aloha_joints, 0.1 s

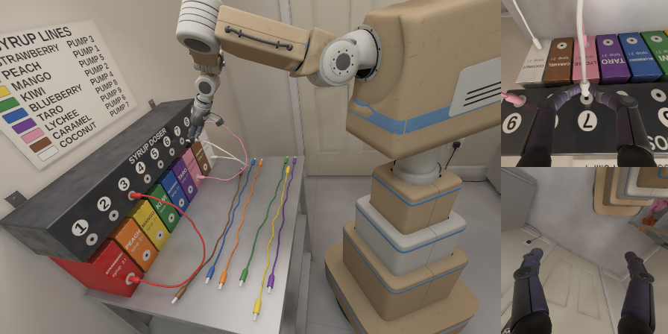R joints -15 138 25 136 -55 31 73, 271 -345 285, 0 0 -100, 0 100 0, 126, tips 0 -74 146, 0 74 147. L joints -13 122 -11 106 -51 -12 82, 352 665 239, 30 48 -82, -85 53 0, 8, tips 0 13 145, 0 -11 146. Torso joints 542. Base. Camera -477 569 609, 82 -8 -57, -25 -94 -22
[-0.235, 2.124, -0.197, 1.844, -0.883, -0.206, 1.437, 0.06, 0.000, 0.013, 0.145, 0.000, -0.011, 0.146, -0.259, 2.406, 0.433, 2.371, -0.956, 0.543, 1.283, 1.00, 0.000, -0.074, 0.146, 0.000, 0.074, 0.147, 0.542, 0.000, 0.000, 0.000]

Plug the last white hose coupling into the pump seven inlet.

[-0.230, 2.123, -0.201, 1.845, -0.881, -0.209, 1.437, 0.00, 0.000, -0.001, 0.138, 0.000, 0.011, 0.136, -0.260, 2.407, 0.433, 2.370, -0.956, 0.543, 1.283, 1.00, 0.000, -0.074, 0.146, 0.000, 0.074, 0.147, 0.542, 0.000, 0.000, 0.000]
